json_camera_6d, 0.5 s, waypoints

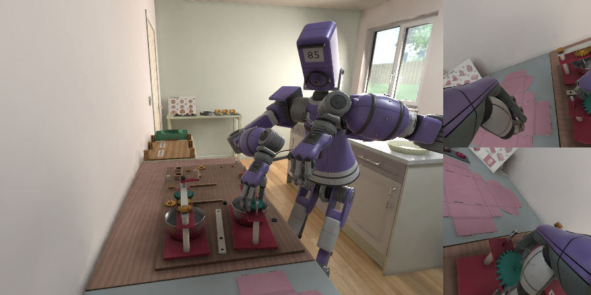R 109 186 814, -2 96 29, -68 20 -71, 64, tips 15 9 125, 24 89 126, 6 87 125, -10 43 56. L 215 92 655, 0 96 28, 76 -18 62, 0, tips 14 -41 124, 24 -50 125, 6 -50 125, -10 -41 61. Base. Camera 542, 0 -96 -28
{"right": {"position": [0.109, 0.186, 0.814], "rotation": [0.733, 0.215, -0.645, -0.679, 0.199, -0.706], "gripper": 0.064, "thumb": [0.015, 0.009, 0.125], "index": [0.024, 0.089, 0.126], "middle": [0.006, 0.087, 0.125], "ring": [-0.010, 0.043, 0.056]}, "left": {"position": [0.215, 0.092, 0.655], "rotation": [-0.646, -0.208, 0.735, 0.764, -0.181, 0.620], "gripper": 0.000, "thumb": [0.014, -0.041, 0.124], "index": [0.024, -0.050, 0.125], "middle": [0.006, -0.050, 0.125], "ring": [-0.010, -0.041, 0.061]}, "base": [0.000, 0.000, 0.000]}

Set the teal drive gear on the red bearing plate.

{"right": {"position": [0.110, 0.189, 0.817], "rotation": [0.728, 0.217, -0.651, -0.685, 0.197, -0.701], "gripper": 0.050, "thumb": [0.015, 0.013, 0.125], "index": [0.020, 0.086, 0.126], "middle": [0.009, 0.086, 0.125], "ring": [-0.010, 0.043, 0.056]}, "left": {"position": [0.215, 0.092, 0.655], "rotation": [-0.645, -0.208, 0.735, 0.764, -0.181, 0.620], "gripper": 0.000, "thumb": [0.015, -0.044, 0.123], "index": [0.023, -0.048, 0.124], "middle": [0.006, -0.048, 0.124], "ring": [-0.010, -0.041, 0.061]}, "base": [0.000, 0.000, 0.000]}
